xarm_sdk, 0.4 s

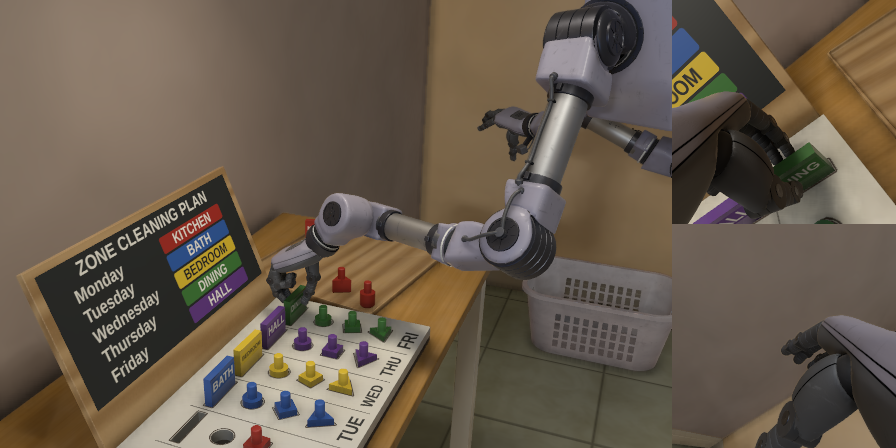R 482 -303 211, 52 -44 -74, 82 1 57, 96, tips 15 -12 123, 26 105 124, 5 106 125, -16 106 122, -40 102 103. L 433 492 74, 3 1 -100, -94 -33 -3, 25, tips 14 -27 124, 22 -66 125, 5 -67 125, -11 -40 61, -27 -39 54. Base. Camera -487 1361 745, 63 -68 -38, -73 -68 0
right.set_servo_cartesian([482.0, -303.0, 211.3, 142.1, 21.4, 74.7])
right.set_gripper_position(850)
right.move_thumb(15.0, -12.1, 123.1)
right.move_index(25.9, 105.4, 124.4)
right.move_middle(5.0, 106.3, 125.3)
right.move_ring(-16.1, 106.2, 121.7)
right.move_little(-39.7, 102.0, 103.2)
left.set_servo_cartesian([433.1, 491.9, 73.6, -178.1, 0.1, -70.6])
left.set_gripper_position(221)
left.move_thumb(14.4, -26.7, 124.0)
left.move_index(22.2, -66.5, 125.2)
left.move_middle(5.0, -66.9, 125.4)
left.move_ring(-11.4, -40.4, 61.1)
left.move_little(-27.4, -39.0, 54.2)
base.move(0.0, 0.0, 0.0)

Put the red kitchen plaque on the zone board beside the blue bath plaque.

right.move_thumb(15.0, -12.0, 123.1)
left.set_servo_cartesian([439.9, 483.0, 93.8, -177.8, 0.8, -72.1])
left.set_gripper_position(219)
left.move_thumb(15.3, -27.0, 124.1)
left.move_index(22.6, -66.9, 125.2)
left.move_middle(5.0, -66.6, 125.3)
left.move_ring(-11.3, -39.8, 65.9)
left.move_little(-27.3, -37.6, 58.7)
